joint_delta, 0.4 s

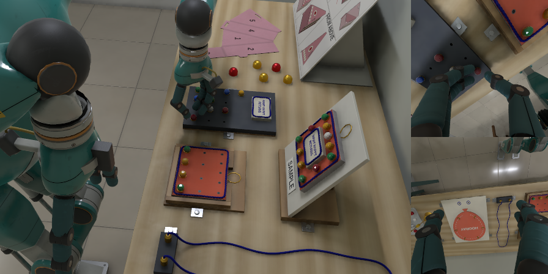R joints -44 107 99 107 114 -111 -57, 358 -415 265, 0 0 -100, 0 100 0, 126, tips 0 -75 146, 12 74 147, -12 74 147. L joints 102 54 -68 121 -92 92 -43, 411 81 48, 1 0 -100, -67 -74 -1, 17, tips 0 17 146, 12 -16 147, -12 -16 147. Torso joints 386. Base. Camera 544 -755 744, -9 73 -68, 99 15 3

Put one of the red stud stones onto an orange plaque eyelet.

R499500500500500500500500 L482496488498477489497501t500501500i500500500m500500500 B500500500
